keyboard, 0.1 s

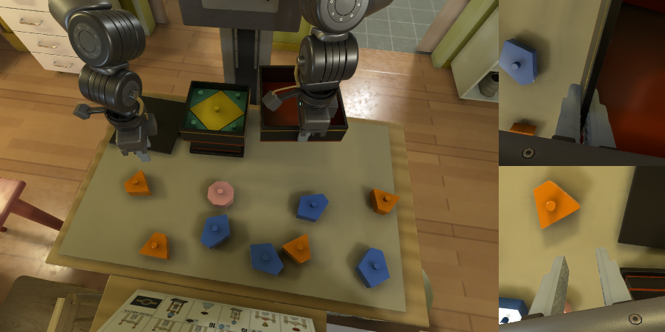R -239 558 331, -6 100 0, -17 -1 99, 30. L 124 510 346, 0 100 -1, -1 1 100, 5. Base. Camera 696, 1 89 46, 100 -1 0

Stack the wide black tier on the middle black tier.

R> a12 f14 s11 l1 L> a23 w3 e1 x5
